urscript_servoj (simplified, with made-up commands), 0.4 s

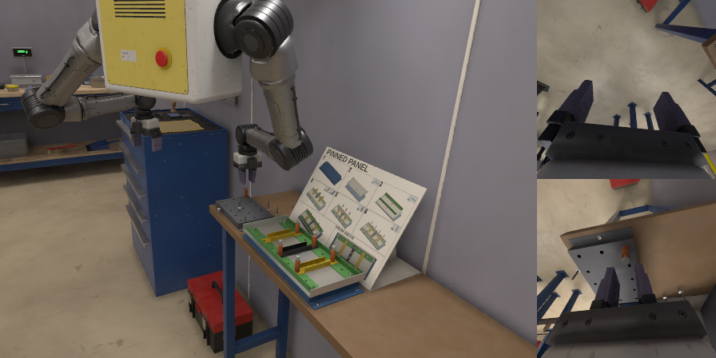R joints 30 1 -63 74 27 -88 -1, 422 59 103, 0 1 -100, 86 -50 0, 26. L joints -27 45 7 126 43 -94 20, 265 411 210, 0 0 -100, 0 -100 0, 94. Torso joints 632. Base. Camera -724 -710 625, 81 48 -35, 52 -85 3
right: servoj([0.5276, 0.0126, -1.1004, 1.2909, 0.4735, -1.5373, -0.0208])
right: rq_move(183)
left: servoj([-0.4631, 0.7834, 0.1280, 2.1953, 0.7552, -1.6477, 0.3476])
left: rq_move(0)
set_torso([0.632])
set_base([0.000, 0.000, 0.0000])

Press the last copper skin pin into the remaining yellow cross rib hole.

right: servoj([0.5322, -0.0281, -1.1065, 1.1781, 0.4640, -1.4663, -0.0450])
set_base([0.000, 0.000, -0.0001])
